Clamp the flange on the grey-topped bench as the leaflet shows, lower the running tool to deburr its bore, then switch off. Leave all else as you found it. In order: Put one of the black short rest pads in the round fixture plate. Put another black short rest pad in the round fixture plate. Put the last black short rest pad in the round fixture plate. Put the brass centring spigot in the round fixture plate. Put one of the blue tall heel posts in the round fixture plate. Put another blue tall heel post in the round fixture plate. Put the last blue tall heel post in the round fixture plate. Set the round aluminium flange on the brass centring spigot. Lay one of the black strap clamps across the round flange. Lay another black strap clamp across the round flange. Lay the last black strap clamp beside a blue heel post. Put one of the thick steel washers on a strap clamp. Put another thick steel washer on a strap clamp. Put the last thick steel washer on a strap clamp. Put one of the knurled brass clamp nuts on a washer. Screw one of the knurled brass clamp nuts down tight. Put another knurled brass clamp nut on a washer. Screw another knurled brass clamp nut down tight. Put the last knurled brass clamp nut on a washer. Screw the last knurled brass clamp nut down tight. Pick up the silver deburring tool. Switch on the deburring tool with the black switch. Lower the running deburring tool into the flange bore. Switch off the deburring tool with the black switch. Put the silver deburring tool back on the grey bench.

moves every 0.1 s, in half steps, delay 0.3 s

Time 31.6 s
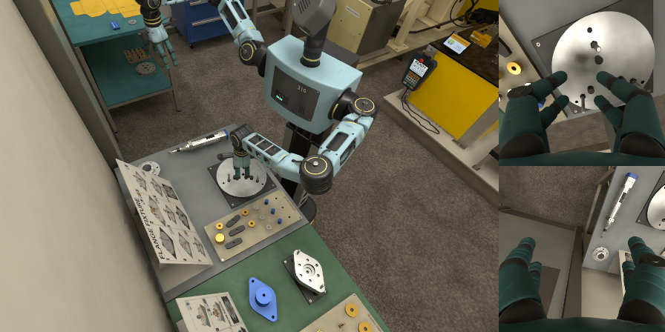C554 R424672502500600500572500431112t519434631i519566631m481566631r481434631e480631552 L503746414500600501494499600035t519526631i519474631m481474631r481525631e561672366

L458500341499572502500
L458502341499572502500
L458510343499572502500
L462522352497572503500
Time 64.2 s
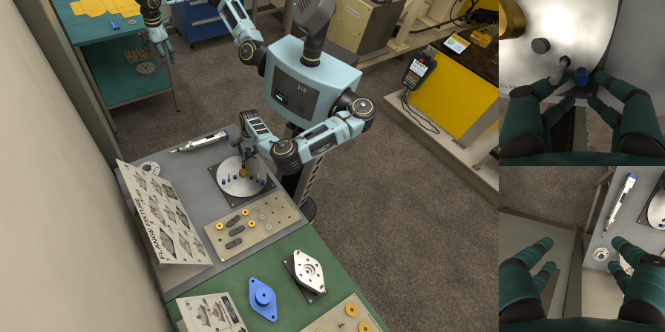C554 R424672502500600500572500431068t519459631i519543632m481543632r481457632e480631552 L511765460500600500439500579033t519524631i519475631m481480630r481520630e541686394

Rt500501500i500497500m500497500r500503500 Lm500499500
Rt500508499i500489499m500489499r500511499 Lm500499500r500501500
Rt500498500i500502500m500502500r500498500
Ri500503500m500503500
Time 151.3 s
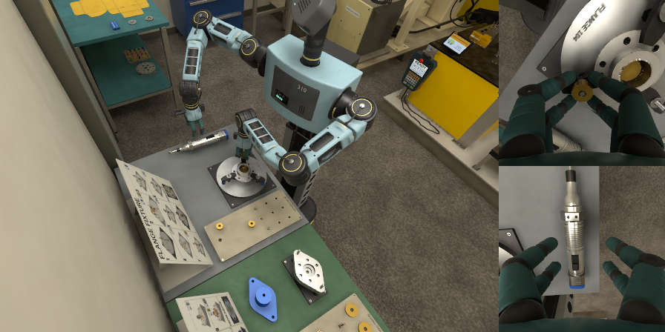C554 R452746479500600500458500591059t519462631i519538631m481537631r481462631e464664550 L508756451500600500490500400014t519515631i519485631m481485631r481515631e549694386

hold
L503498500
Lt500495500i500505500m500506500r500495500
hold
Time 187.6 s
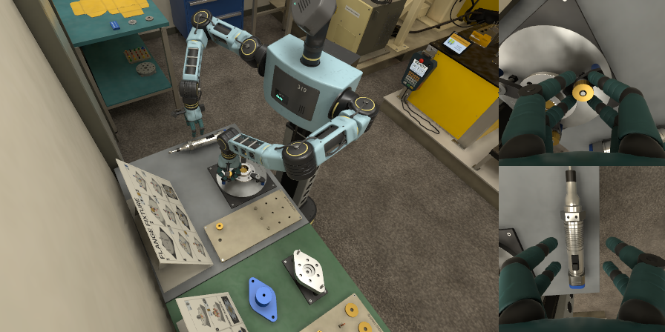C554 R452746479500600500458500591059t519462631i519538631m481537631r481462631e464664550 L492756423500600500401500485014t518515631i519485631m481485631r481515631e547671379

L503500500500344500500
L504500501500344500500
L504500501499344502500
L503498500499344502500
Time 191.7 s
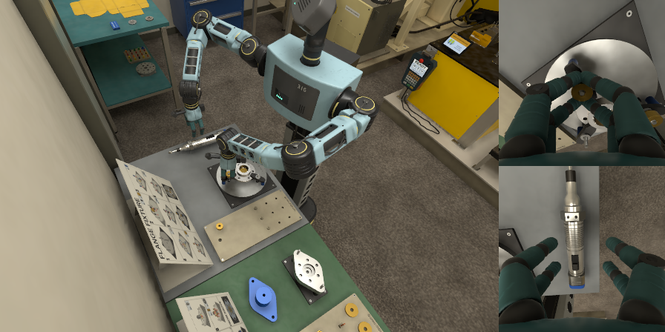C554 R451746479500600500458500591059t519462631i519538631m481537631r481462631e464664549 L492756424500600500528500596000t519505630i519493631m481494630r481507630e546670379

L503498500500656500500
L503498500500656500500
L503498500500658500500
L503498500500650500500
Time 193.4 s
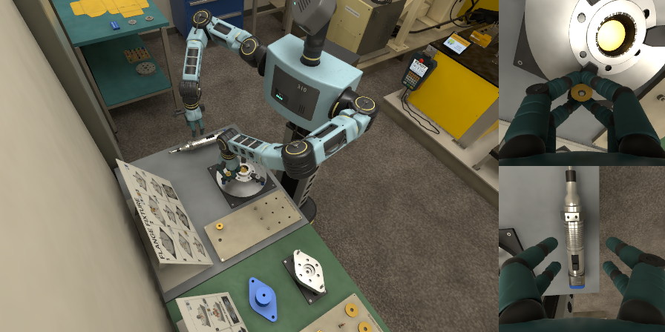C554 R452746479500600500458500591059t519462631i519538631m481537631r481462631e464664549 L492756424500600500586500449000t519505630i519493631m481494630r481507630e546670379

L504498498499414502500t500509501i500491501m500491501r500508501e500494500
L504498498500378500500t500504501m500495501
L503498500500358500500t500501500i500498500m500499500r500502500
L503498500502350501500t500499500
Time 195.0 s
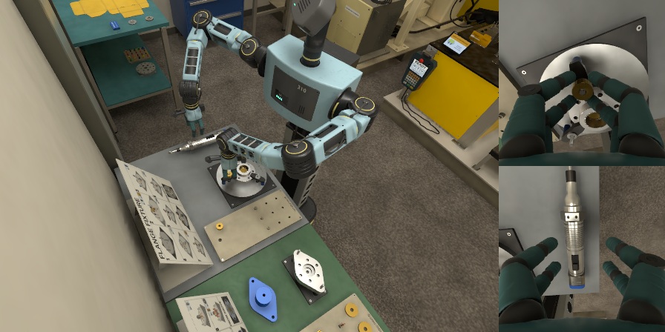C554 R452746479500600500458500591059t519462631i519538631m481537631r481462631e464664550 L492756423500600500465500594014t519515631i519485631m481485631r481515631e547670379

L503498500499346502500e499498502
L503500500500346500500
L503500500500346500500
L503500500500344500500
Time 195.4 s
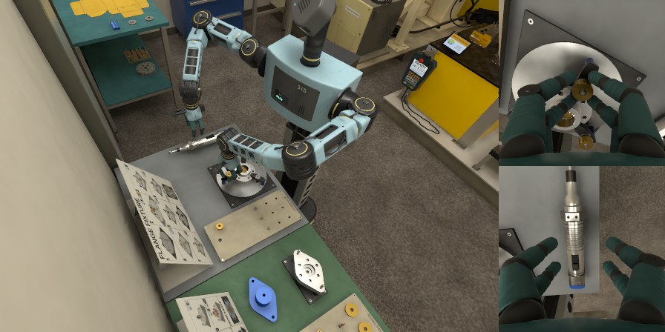C554 R452746479500600500458500591059t519462631i519538631m481537631r481462631e464664550 L492756423500600500407500538014t519515631i519485631m481485631r481515631e547671379

L503498500500344500500
L503498500500344500500
L502498501500346500500
L502500501499346502500
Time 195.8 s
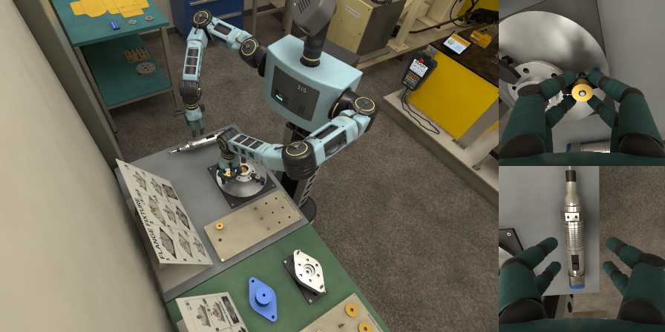C554 R452746479500600500458500591059t519462631i519538631m481537631r481462631e464664550 L492756423500600499409500458014t519515631i519485631m481485631r481515631e547671379

L503500500499352502500
L504500501499390502500
L503498500502434501500
L503498500
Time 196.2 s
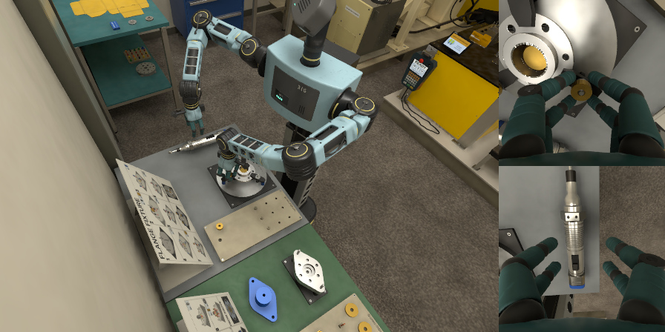C554 R452746479500600500458500591059t519462631i519538631m481537631r481462631e464664550 L492756423500600499468500405014t519515631i519485631m481485631r481515631e547672379

hold
hold
hold
Lt500495500i500505500m500505500r500495500
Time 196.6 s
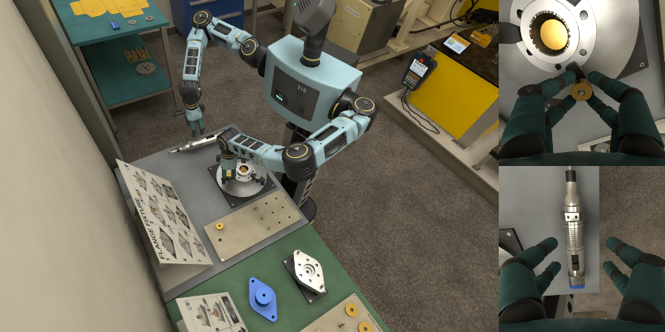C554 R452746479500600500458500591059t519462631i519538631m481537631r481462631e464664550 L492756423500600500505500400014t519515631i519485631m481485631r481515631e547672378

hold
Lt500495500i500505500m500505500r500495500
Lt500495500i500505500m500505500r500495500
Lt500495500i500505500m500505500r500495500
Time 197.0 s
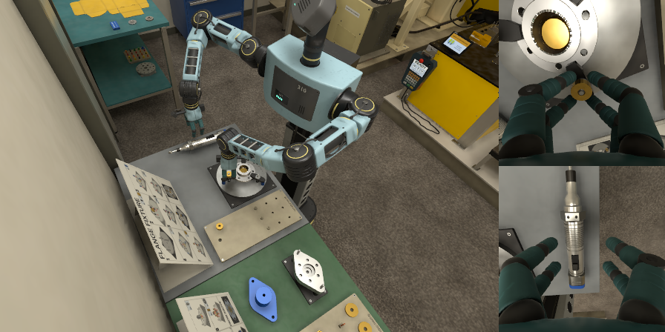C554 R452746479500600500458500591059t519462631i519538631m481537631r481462631e464664550 L492756423500600500506500400008t519512631i519488631m481488631r481512631e547672378

Lt500495500i500505500m500501500r500495500
Lt500499499i500502499m500503499r500498499
Lt500495497i500507496m500509496r500493496
Lt500492495i500513493m500515492r500487493
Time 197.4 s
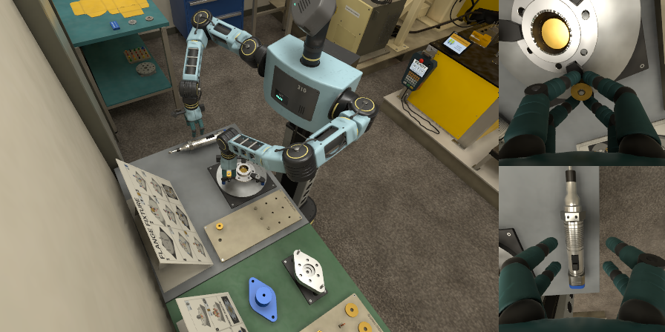C554 R452746479500600500458500591059t519462631i519538631m481537631r481462631e464664550 L492756423500600500506500400000t519507631i519491632m481490632r481508632e547672378

Lt500490495i500516492m500518491r500484492
L503498500500508500500m500516492
L504498501500546500500
L504498501500590500500
L504498501500626500500e492490506
L504498501500644500500t499493497i500513494m500513494r500488494
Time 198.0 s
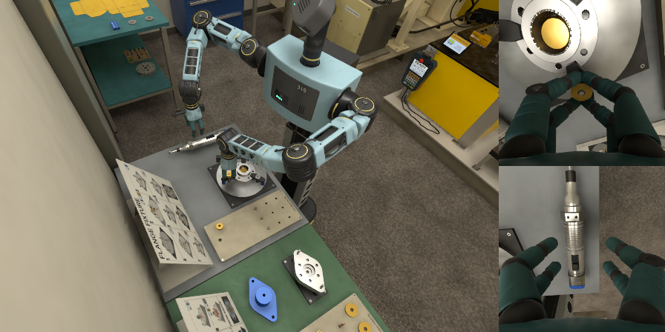C554 R451746479500600500458500591059t519462631i519538631m481537631r481462631e464664550 L492756423500600500504500400000t519506630i519493630m481493630r481506630e547672378

L504498501500652500500t499492496i500514493m500514493r500486493
L504498501500654500500
L506498499500654500500
L506496499500656500500
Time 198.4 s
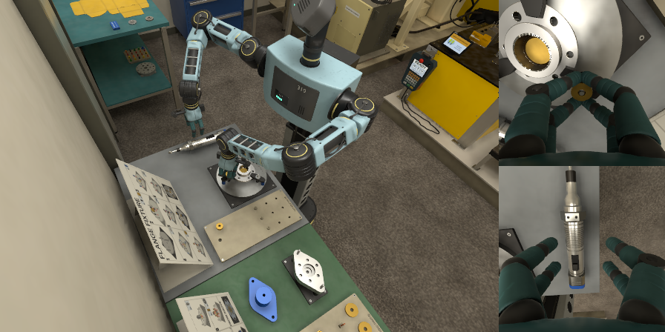C554 R451746479500600500458500591059t519462631i519538631m481537631r481462631e464664550 L492756424500600500445500417000t519506630i519493630m481493630r481506630e547671379

L506496499500656500500
L503498500500656500500
L503498500500656500500
L503498500500656500500
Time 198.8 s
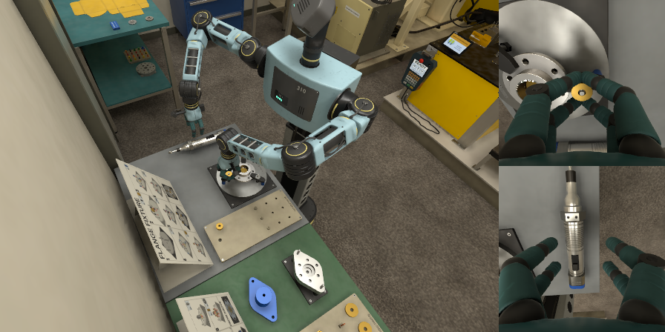C554 R451746479500600500458500591059t519462631i519538631m481537631r481462631e464665550 L492756424501600500402500483000t519506630i519494630m481493630r481506630e547671379

L506496499500656500500
L504496498500656500500e497490503
L504496498500654500500
L504496501500654500500
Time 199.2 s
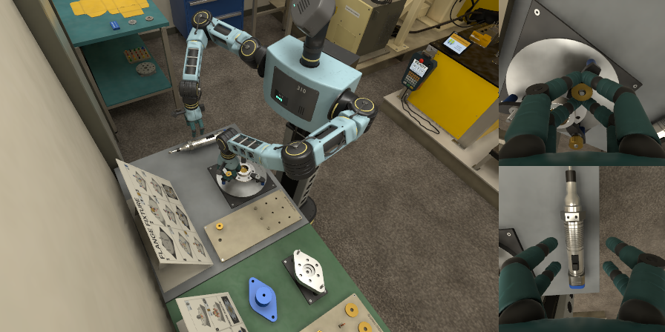C554 R452746479500600500458500591059t519462631i519538631m481537631r481462631e464665550 L492756424501600500420501560000t519506630i519494630m481494630r481506630e546671379

L504496501500656500500
L504498501501656498500
L504496501501656498500
L504496501501656498500t499492497
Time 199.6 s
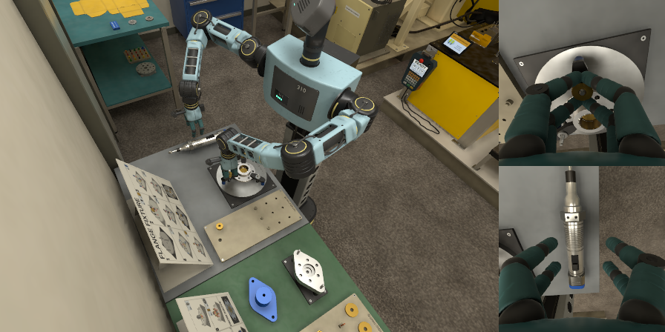C554 R451746479500600500458500591059t519462631i519538631m481537631r481462631e464664550 L492756423500600499489501599000t519505630i519493630m481495630r481506630e546669379

L504496501500656500500i500514493
L504496501502656501500
L504496501500656500500i500516492m500510495r500484492
L504496501501656498500t499496498
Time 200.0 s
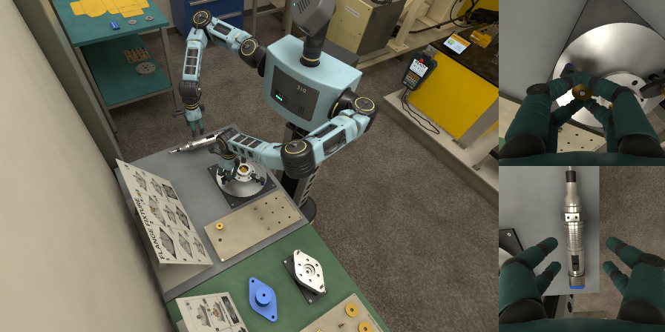C554 R451746479500600500458500591059t519462631i519538631m481537631r481462631e464664550 L492756423501600499565500576000t519501628i519493630m481498628r481507630e546669379

L504498501501658498500
L506498499501650498500
L506498499500612500500i500520491r500482491
L504498501500568500500
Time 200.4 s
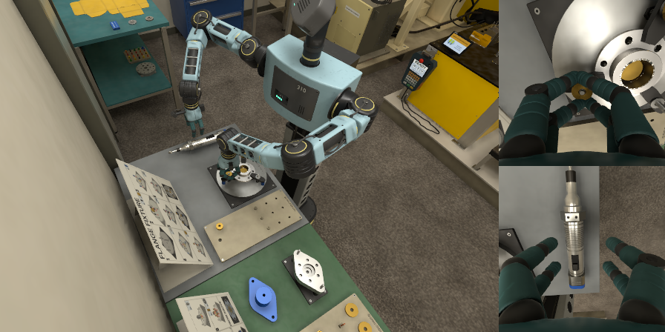C554 R451746479500600500458500591059t519462631i519538631m481537631r481462631e464664550 L492756423500600499600500505000t520499628i519490632m481500627r481508631e546669379

Li500522490r500479490
hold
L503498503
hold
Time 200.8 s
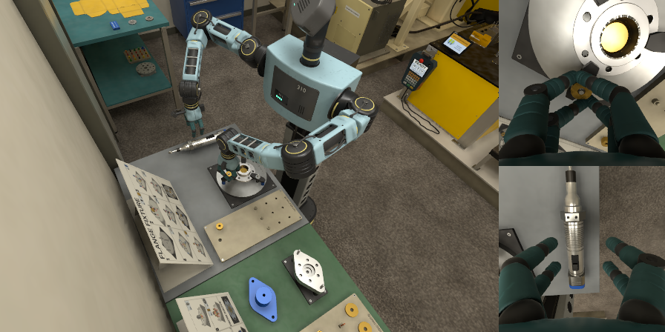C554 R452746479500600500458500591059t519462631i519538631m481537631r481462631e464664550 L492756423500600500587500451000t520499627i519489632m481503626r481511633e546669379

Lt499497499i500521490r500479490
Lt499502500i500515493m500499500r500485493
Lt499511503i500503497m500489504r500497497
Lt499517503i500495498m500481504r500505498
L503498503t499517503i500493499m500481505r500505499
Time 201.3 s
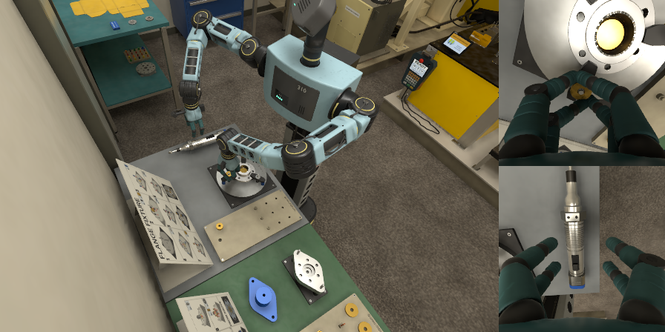C554 R452746479500600500458500591059t519462631i519538631m481537631r481462631e464664550 L492756423500600500585500448000t520499628i519489632m481503626r481511633e546669379

Lt499514502i500494499m500478506r500504499
Lt499505501m500482504
Lt499500500i500499500m500490502
L504494498500498500500m500499500
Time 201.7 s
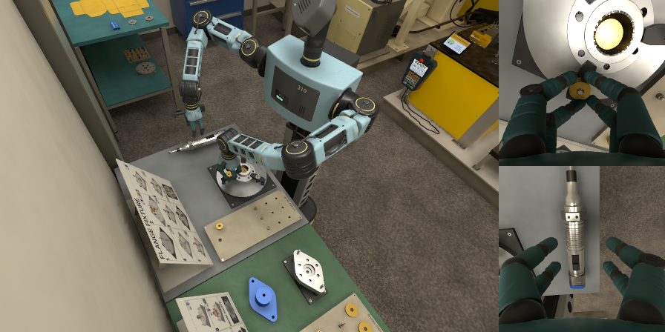C554 R452746479500600500458500591059t519462631i519538631m481537631r481462631e464664550 L492756423500600500585500448015t520516631i519485631m481490629r481515631e546669379

L503474497500492500500m500504499
L502450494500478500500
L499440479500448500500
L496442458499416502500e517464480
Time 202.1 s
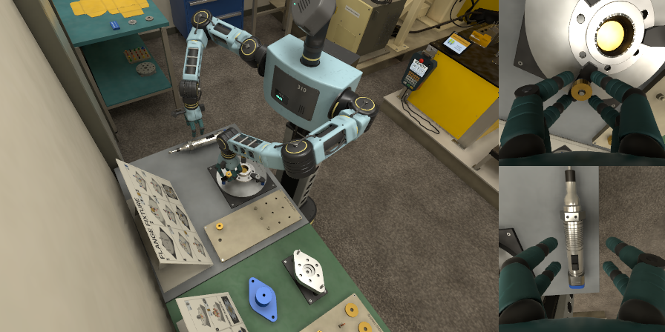C554 R452746479500600500458500591059t519462631i519538631m481537631r481462631e464664550 L492756424500600500585500448019t519518631i519482631m481479632r481517631e546669379

L494458438500392500500e525472474
L491474423500380500500e525480474
L492488416500374500500
L491492414499374502500
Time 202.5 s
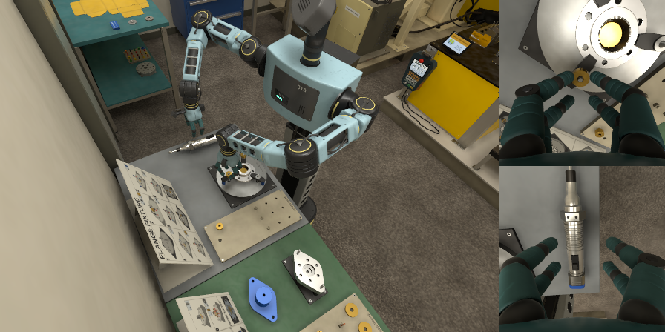C554 R452746479500600500458500591059t519462631i519538631m481537631r481462631e464664550 L492748420500600500596500474019t518517631i519483631m481482631r481517631e549664376

L492496416499374502500
L491498414499374502500
L492498413500374500500
L492500413500372500500
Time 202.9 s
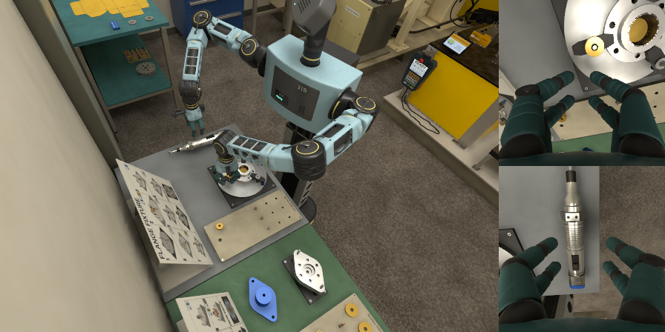C554 R452746479500600500458500591059t519462631i519538631m481537631r481462631e464664550 L490745407500600500592500538019t518517631i519483631m481482631r481517631e553663372

L492498413499372502500
L491498414499372502500e509498492
L491500414499374502500
L491502414499374502500
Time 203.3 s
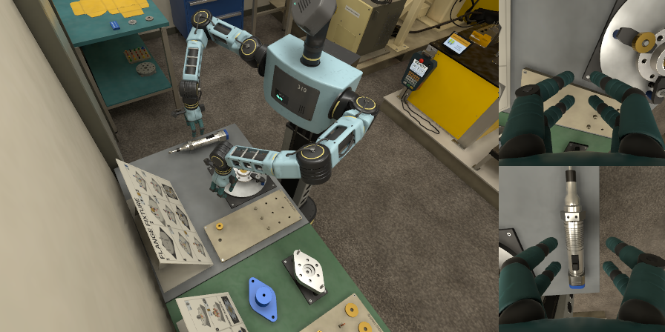C554 R452746479500600500458500591059t519462631i519538631m481537631r481462631e464664550 L488745394501600500549500587019t518517631i519483631m481482631r481517631e556663369

L492514418499374502500
L493528424499374502500
L494546435499374502500
L497560451499374502500
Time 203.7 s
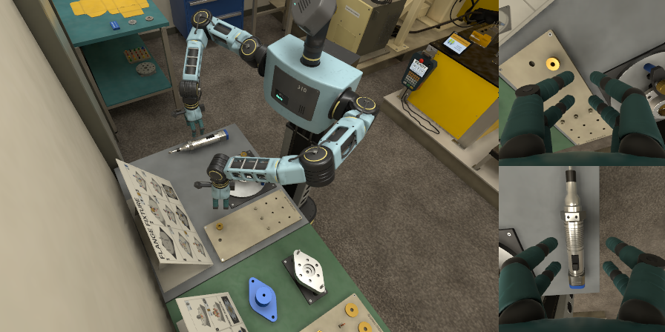C554 R452746479500600500458500591059t519462631i519538631m481537631r481462631e464664550 L486745381500600500484500599019t518517631i519483631m481482631r481517631e557664368

L500570466499376502500
L501572480499384502500
L503554490499416502500
hold
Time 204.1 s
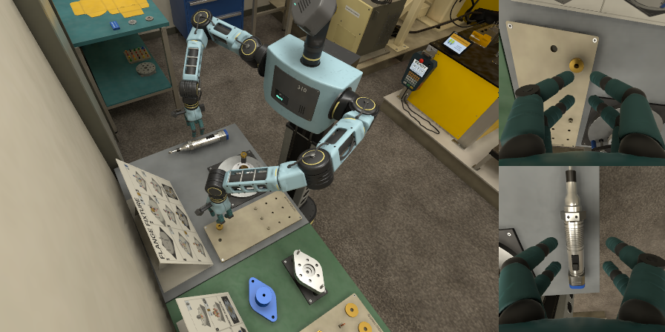C554 R452746479500600500458500591059t519462631i519538631m481537631r481462631e464664550 L485752371500600500426500567019t518517631i519483631m481482631r481517631e556669369

hold
L503504500
L502500501500498500500
hold
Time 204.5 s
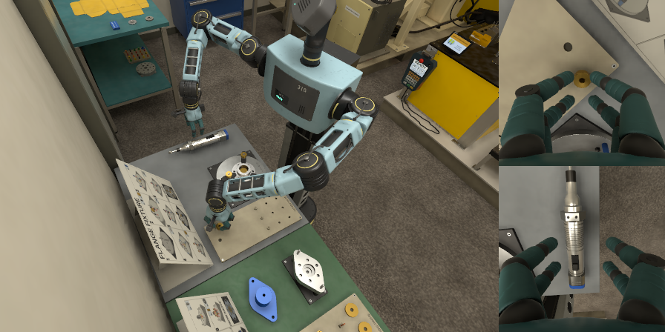C554 R452746479500600500458500591059t519462631i519538631m481537631r481462631e464664550 L485760369500600500404500530019t518517631i519483631m481482631r481517631e555673371

hold
hold
hold
hold
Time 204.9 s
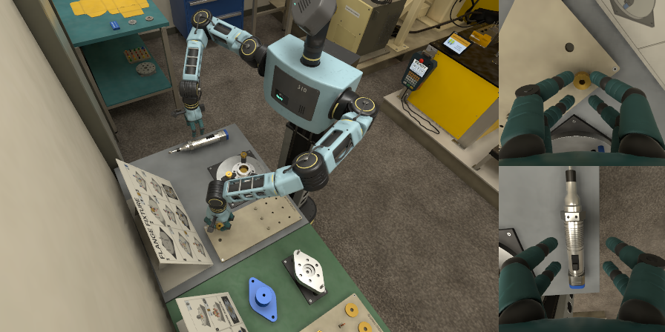C554 R452746479500600500458500591059t519462631i519538631m481537631r481462631e464664550 L485761369500600500404500528019t518517631i519483631m481482631r481517631e554673371

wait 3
L504514501t500499500i500501500m500501500
L506530499
L506538499
L504536498
L503524500
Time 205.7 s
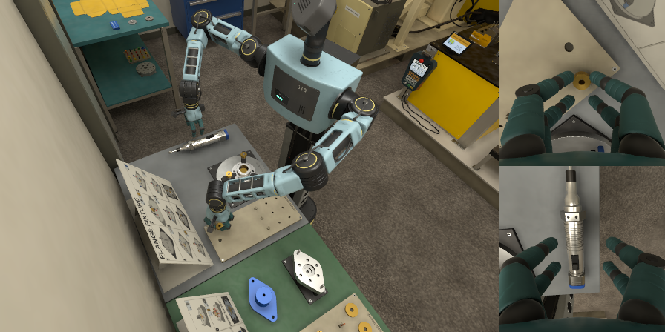C554 R452746479500600500458500591059t519462631i519538631m481537631r481462631e464664550 L485762370500600500404500528018t518517631i519483631m481483631r481517631e554674372

hold
hold
hold
hold
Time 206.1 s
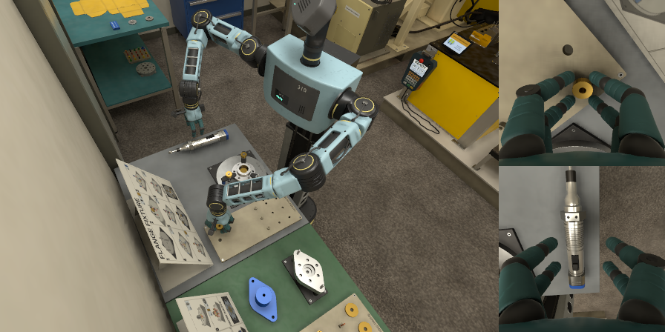C554 R452746479500600500458500591059t519462631i519538631m481537631r481462631e464664550 L485767369500600500404500528017t518517631i519483631m481483631r481517631e553677373

Lt500495500i500504500m500505500r500495500
hold
Lt500495500i500505500m500505500r500495500
Lt500495500i500505500m500505500r500495500
Lt500495500i500504500m500505500r500495500
Lt500495500i500505500m500505500r500495500
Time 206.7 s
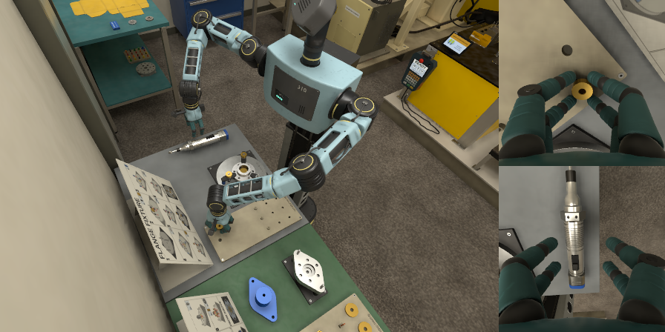C554 R452746479500600500458500591059t519462631i519538631m481537631r481462631e464664550 L485767369500600500404500528010t518512631i519486631m481487631r481513631e553677373

Lt500495500i500505500m500505500r500495500
Lt500498499i500501499m500502499r500499499
Lt500495498i500506497m500507497r500493497
Lt500492495i500512493m500513493r500487493
